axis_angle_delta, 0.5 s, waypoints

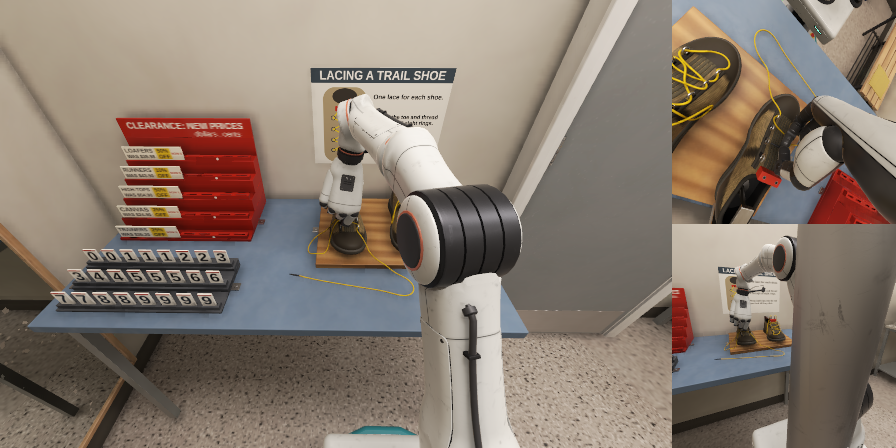R 692 144 105, 59 13 -80, -81 10 -58, 0, tips 24 58 154, 26 76 156, 9 64 89, -14 60 79, -31 60 72. Base. Camera 27 158 587, 78 1 -63, 2 -100 0

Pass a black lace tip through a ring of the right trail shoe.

position: 0.0 -0.4 -0.2; thumb: 0.3 1.8 -1.1; index: 0.4 -1.8 -1.1; middle: 0.0 0.0 0.0; ring: 0.0 0.0 0.0; little: 0.1 -0.1 0.0
